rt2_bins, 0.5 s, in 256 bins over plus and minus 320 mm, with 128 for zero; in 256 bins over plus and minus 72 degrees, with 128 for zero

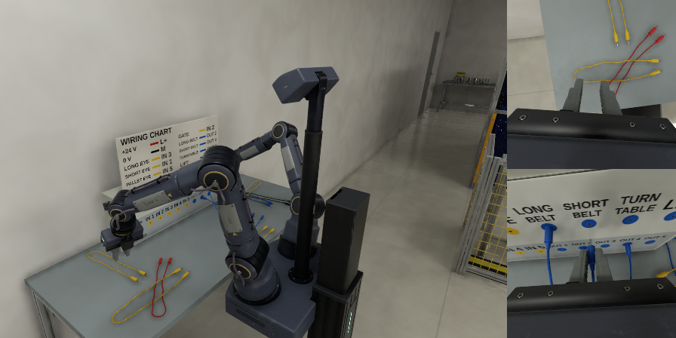R 682 -323 191, 71 0 -71, -1 -100 0, 11. L 408 407 253, 37 -7 -93, -21 -98 0, 26. Base. Camera -421 873 890, 53 -76 -37, -81 -58 2

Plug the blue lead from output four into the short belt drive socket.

0 137 128 129 128 128 128 255 128 128 128 128 128 128 195 128 128 128
